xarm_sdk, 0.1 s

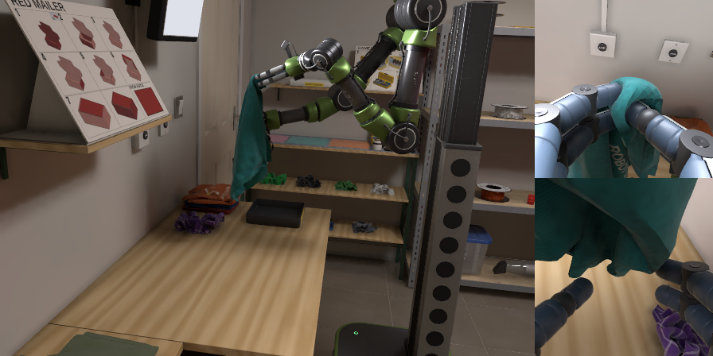R 604 164 248, 31 78 -54, 95 -22 22, 47, tips 0 -33 145, 12 32 146, -12 32 146. L 546 233 563, 91 1 -41, 3 -100 3, 0, tips 0 5 146, 12 -9 146, -12 -8 147. Base. Camera 251 1793 678, 16 -95 -27, -98 -18 4
right.set_servo_cartesian([603.7, 163.9, 247.8, 157.4, -54.2, 95.5])
right.set_gripper_position(320)
right.move_thumb(0.0, -32.9, 145.5)
right.move_index(11.5, 31.7, 146.3)
right.move_middle(-11.5, 31.7, 146.2)
left.set_servo_cartesian([545.7, 233.5, 563.4, 175.3, -65.9, 6.0])
left.set_gripper_position(0)
left.move_thumb(0.0, 5.1, 145.6)
left.move_index(11.5, -9.4, 145.7)
left.move_middle(-11.5, -8.2, 147.0)
base.move(0.0, 0.0, 0.0)

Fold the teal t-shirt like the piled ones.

right.set_servo_cartesian([608.4, 175.5, 239.9, 157.5, -54.1, 95.4])
right.set_gripper_position(323)
right.move_thumb(0.0, -33.1, 144.7)
right.move_index(11.5, 32.2, 146.3)
right.move_middle(-11.5, 32.0, 146.3)
left.set_servo_cartesian([545.8, 233.4, 563.5, 175.4, -65.9, 5.9])
left.move_thumb(0.0, -18.0, 132.1)
left.move_index(11.5, 5.9, 138.9)
left.move_middle(-11.5, 11.4, 137.4)
base.move(0.1, 0.0, 0.0)
